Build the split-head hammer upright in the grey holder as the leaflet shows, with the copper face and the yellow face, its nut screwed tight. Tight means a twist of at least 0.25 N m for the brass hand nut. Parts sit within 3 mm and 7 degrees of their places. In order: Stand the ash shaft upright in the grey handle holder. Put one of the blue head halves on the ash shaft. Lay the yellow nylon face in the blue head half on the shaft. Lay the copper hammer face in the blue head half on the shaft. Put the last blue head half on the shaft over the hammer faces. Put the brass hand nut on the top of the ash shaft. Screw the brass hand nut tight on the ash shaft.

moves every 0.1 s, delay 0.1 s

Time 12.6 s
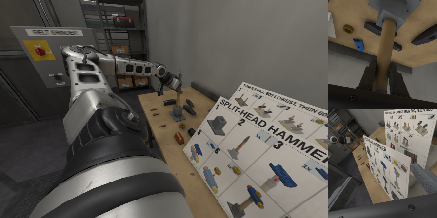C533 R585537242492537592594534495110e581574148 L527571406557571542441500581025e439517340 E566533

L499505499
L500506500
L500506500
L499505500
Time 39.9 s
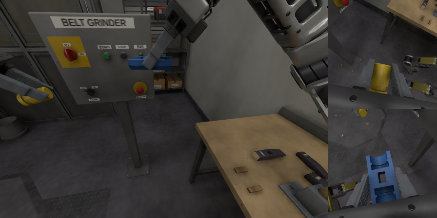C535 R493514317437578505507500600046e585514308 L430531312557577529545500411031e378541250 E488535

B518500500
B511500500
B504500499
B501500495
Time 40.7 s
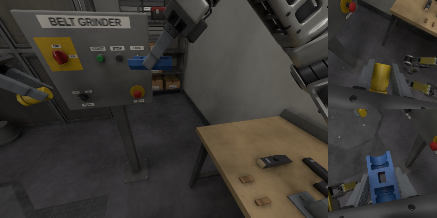C535 R493514317437578505507500600046e585514308 L430531312557576529545500411031e378541250 E488535

B504500457
B504500450
B504500444
R501499500 B505499439
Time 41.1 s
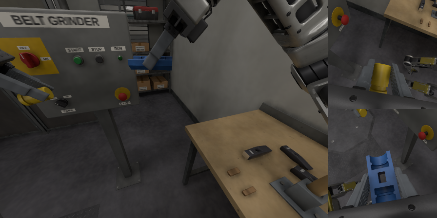C535 R493514317437578505507500600046e585515308 L430531312558577529545500411031e378541250 E488535

L501500500 B505499434
B505500428
R501499500 B505500424
L500500500 B506500421
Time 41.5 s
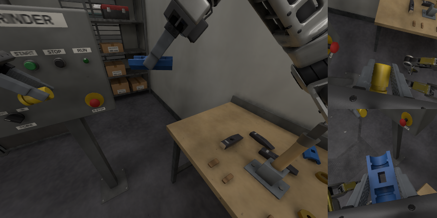C535 R493514317437578505507500600046e585515308 L430531312557577529545500411031e378541250 E488535

B507499419
B507499417
B507499415
B506500414
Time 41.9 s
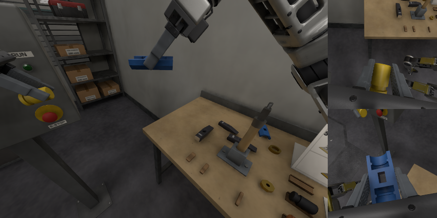C535 R493514317437578505507500600046e585515308 L430531313558577529545500411031e378541250 E488535

B506500415
B506500417
B506499418
B506499420
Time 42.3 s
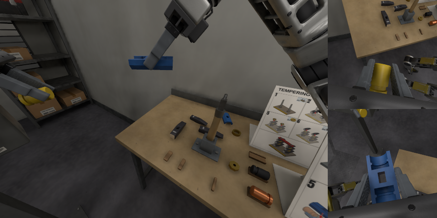C535 R493514317437578505507500600046e585515308 L430531313557577529545500411031e378541250 E488535

B506500423
B506500428
B505500432
B505500437
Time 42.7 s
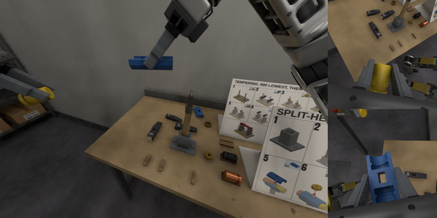C535 R493514317437578505507500600046e585515308 L430531313557577529545500411031e378541250 E488535

B505500443
B504499449
B503499456
R500499499 L500499499 B503500463
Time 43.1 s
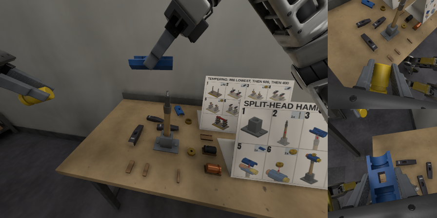C535 R493514317437578505507500600046e585515308 L430531313557577529545500411031e378541250 E488535

B502500470
B502500477
B501500485
R499499500 L499500499
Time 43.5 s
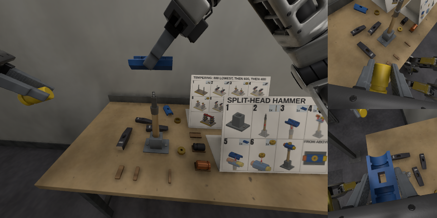C535 R493514317437578505507500600046e585515308 L430531312557577529545500411031e378541250 E488535

hold
hold
hold
R505511503
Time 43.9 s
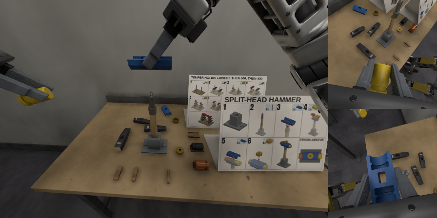C535 R493514317437578505507500600046e585514308 L430531312557576529545500411031e378541250 E488535

R509525506
R513536509
R514539510500499500500
R512534508
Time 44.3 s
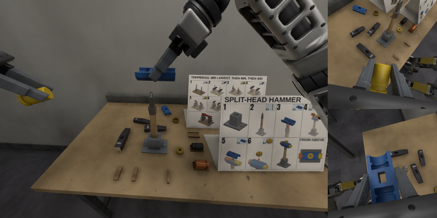C535 R496523319437578505507500600046e590521307 L430531312557576529545500411031e378541250 E488535

R508524505
R504511502
hold
hold
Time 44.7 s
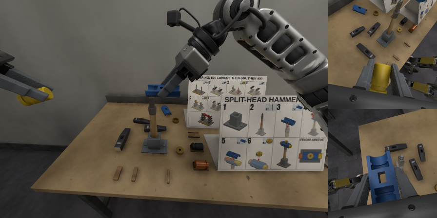C535 R500534321437578504506500600046e595527305 L430531312557577529545500411031e378541250 E488535

R493499509
R486500519
R479501526
R478501527
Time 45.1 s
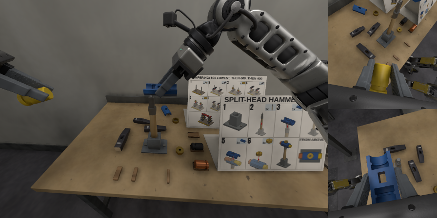C535 R497534325438578504506500600046e592527307 L430531312557577529545500411031e378541250 E488535

R484504520501500501500
R491507512
R497505505
hold
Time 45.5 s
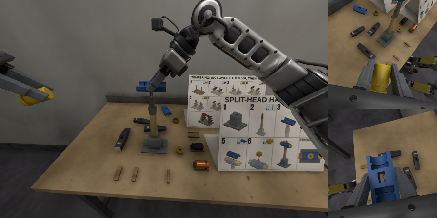C535 R490537334437578504506500600046e585528311 L430531312557577529545500411031e378541250 E488535

hold
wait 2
R500500500
R500502500
R500505499
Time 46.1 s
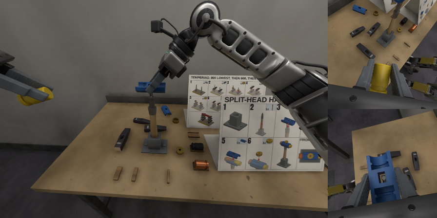C535 R490537334437577504506499600046e584528311 L430531312557577529545500411031e378541250 E488535

R500505499
R500505500
R500505500
R501505500
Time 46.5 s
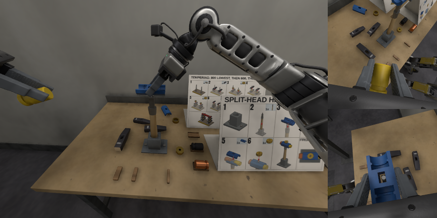C535 R489539334437578504506499600046e585530311 L430531312557577529545500411031e378541250 E488535

R501504500
R500504500
R500505500
R500505500
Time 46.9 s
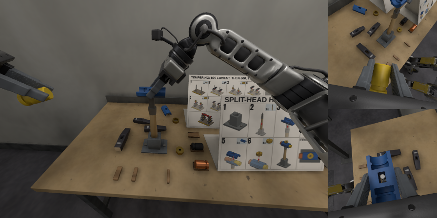C535 R490542334437577504506499600046e586531311 L430531312557577529545500411031e378541250 E488535

R500505499
R500505499
R500504500
R500504500
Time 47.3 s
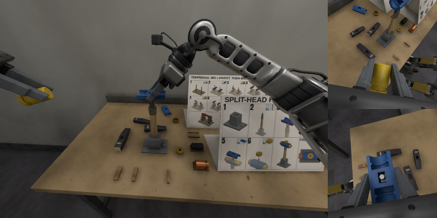C535 R489544334437578504506499600046e586532310 L430531312557577529545500411031e378541250 E488535

R501505500
R501505500
R500505500
R500505500
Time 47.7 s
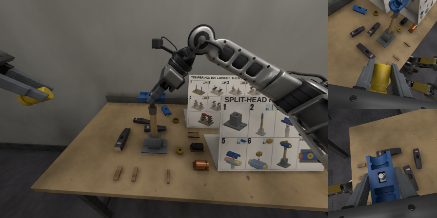C535 R490547334437577504506499600046e587533310 L430531312557577529545500411031e378541250 E488535

R500504500
R501504500
R500505500
R500505500
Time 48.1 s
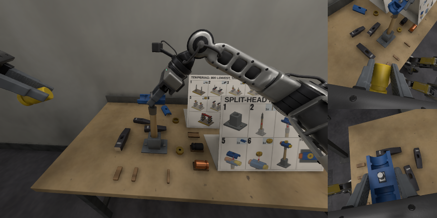C535 R490549334437577504506499600046e587534310 L430531312557577529545500411031e378541250 E488535

R500505499
R501505499
R501505500
R500504500
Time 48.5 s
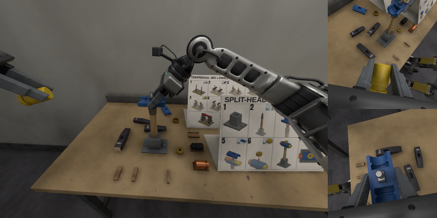C535 R490552334437577504506499600046e588536310 L430531312557577529545500411031e378541250 E488535

R500504500
R500503500
hold
hold
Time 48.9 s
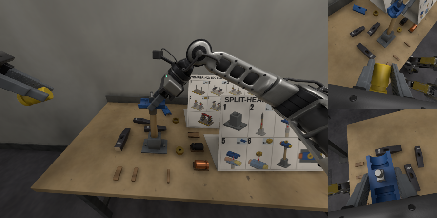C535 R490553334437577504506499600046e588537310 L430531312557576529545500411031e378541250 E488535

R500499500
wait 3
R500500500500500500524
hold
hold
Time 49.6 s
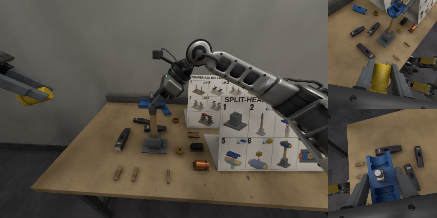C535 R490553334437577504506499600063e588537310 L430531312557577529545500411031e378541250 E488535

hold
R503497499 L504499501500501500500
R511488499 L515498504500505498500e503496508
R521478501 L529497508500509497500e507493516
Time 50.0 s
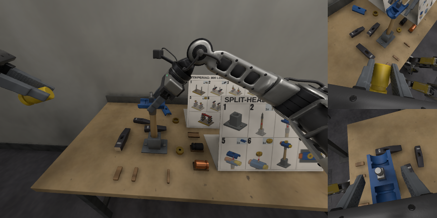C535 R490552334437577504506500600070e588536309 L431531313558576528544500410031e379541251 E488535

R531471506500502500500 L540496510499512496500
R536471515500506501500 L548495511499514496500
R540481528500510501500 L552495510499515496500
R541489537500513502500 L553495509499514497500
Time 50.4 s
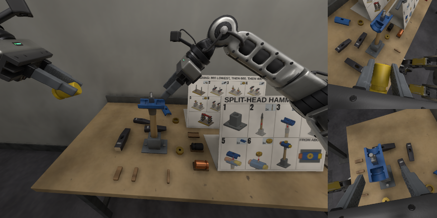C535 R504541339436577508512499599070e595533306 L449529317566573516526497404031e384539261 E488535

R542492539500514503500 L552497507499513498500
R544492538501515503500 L552499505499512499500
R545492537501515503500 L552500504499511501500
R546491536502515503500 L552502503500510502500
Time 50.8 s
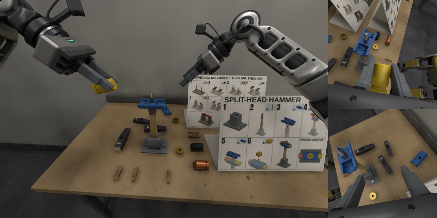C535 R522537355437574522533500595070e602532300 L471528319569572501507494400031e397537276 E488535

R547491535502515503500 L551505503500509504500
R547491533502515504500 L550509505500507505500
R546492530502514504500 L549512507502505507500
R541493526502512503500 L544516510504503509500
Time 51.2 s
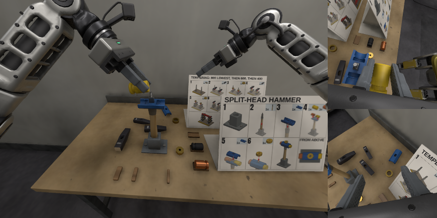C535 R542534369439570537552500585070e607532296 L493531321564576492495494400031e413534287 E488535

R531495519502510503500 L536518514505501510500
R520497512502507502500 L525519517505500508500
R509499505 L512519518503500505500
L503519518
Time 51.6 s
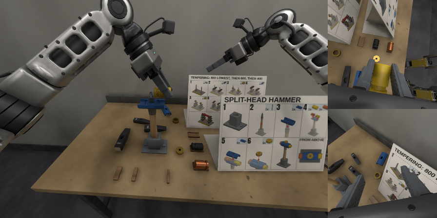C535 R554532376442567546562500578070e609532294 L507539327553584496493500400031e427530292 E488535

L500517516
L501512512
L501506506
hold
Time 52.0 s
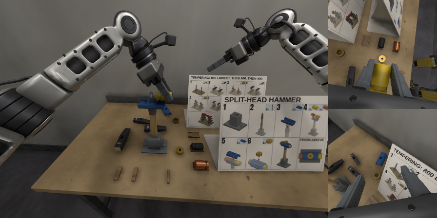C535 R554532376442567546562500578070e609532293 L508545333553585496493500400031e430532293 E488535

hold
hold
L499501500
L498503500
L499505501
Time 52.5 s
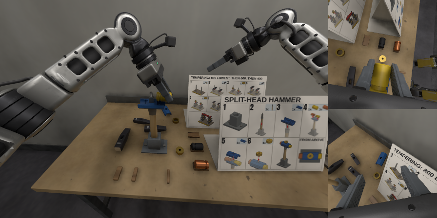C535 R554532376442567546562500578070e609532293 L507546333553585496493500400031e430532293 E488535

L500505500
L500505500
L500505500
L500505500
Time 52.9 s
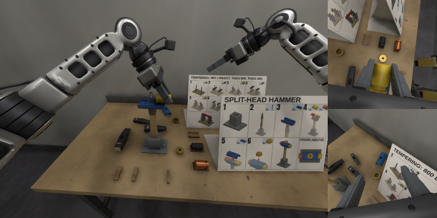C535 R554532376442567546562500578070e609532293 L507548333553585496493500400031e430534293 E488535

L500505500
L500505500
L500505500
L500505500
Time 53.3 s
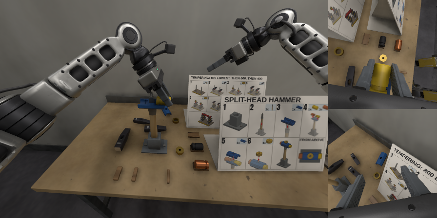C535 R554532376442567546562500578070e609532293 L507550333553585496493500400031e429535293 E488535

L499505500
L499503500
hold
hold
L500500500
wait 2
